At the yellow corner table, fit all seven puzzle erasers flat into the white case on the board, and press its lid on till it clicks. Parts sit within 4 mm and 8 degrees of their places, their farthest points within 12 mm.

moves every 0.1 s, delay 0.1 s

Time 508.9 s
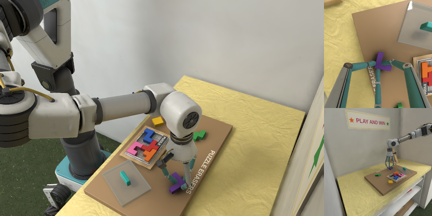C541 R506692380500600500471500596019t500486699i515509699m486508699e422591355

R499483503
R498481504500501500500
R495484506500507500500
R492490509500514500500e497495498
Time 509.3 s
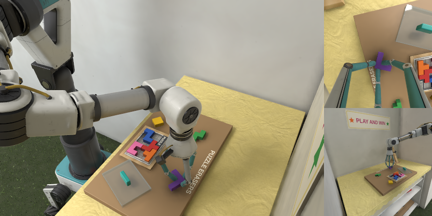C541 R506687381500600500472500596019t500486699i515509699m486508699e421589354

R488495515500523500500e497496498
R485496519500532500500
R481496525500542500500
R477496529500549501500
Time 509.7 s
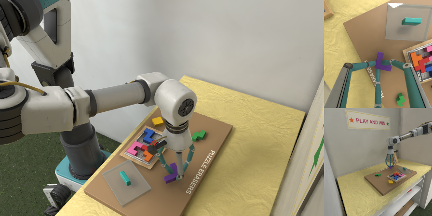C541 R502685386500600500501500600019t500486699i515509699m486508699e419588353

R475496532500554501500e494502497
R474496533501556501500e494502497
R474497533500557500500e494502497
R473498533500557500500e494504497
